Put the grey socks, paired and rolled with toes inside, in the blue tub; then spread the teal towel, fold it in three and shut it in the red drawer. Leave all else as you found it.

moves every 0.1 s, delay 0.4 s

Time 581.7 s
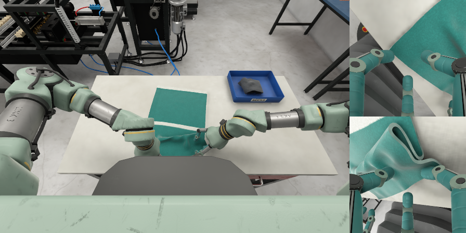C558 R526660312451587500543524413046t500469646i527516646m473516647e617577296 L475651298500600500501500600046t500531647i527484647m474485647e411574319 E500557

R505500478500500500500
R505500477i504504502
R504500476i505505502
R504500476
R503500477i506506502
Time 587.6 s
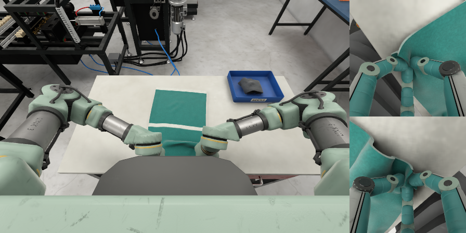C558 R529665299500600501508501400005t500488643i510505641m493504641e595587310 L479664294500600501491499600001t500512645i506495642m496496641e416587317 E500557

hold
hold
R499502499
hold
hold
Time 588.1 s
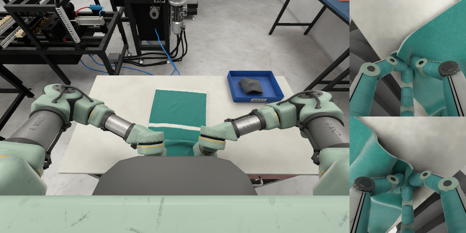C558 R527665299500600501508501400005t500488643i510505642m493504641e594587310 L481664295499600501491499600001t500511644i506495643m496496642e417587317 E500557

hold
R499497500499500500500 L500497502499501500500
R499491502499501500500 L500490506499502500500
R499479505499503500500 L500479512499504500500
R499467507500505500500 L500468516500506499500t500478486
R500455508500506500500 L499456517500506499500
R500447506500505500500 L499447515500506499500
R500437505500504500500 L499437511
R501429503 L499429507499503500500
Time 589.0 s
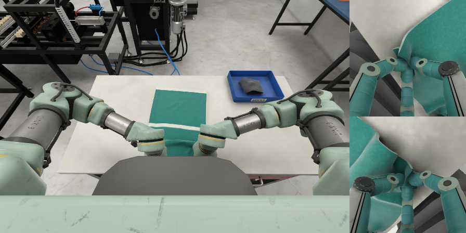C558 R527663299500600500507500400005t500487643i510505642m492504641e594586311 L481662296499600500493500600001t500511645i506495643m496496642e417585317 E500557

R501423501 L499424503
R501421499 L498421500e497442506
R501419498499500500500 L498419498
R501419498 L498418498
R501419498 L498419498
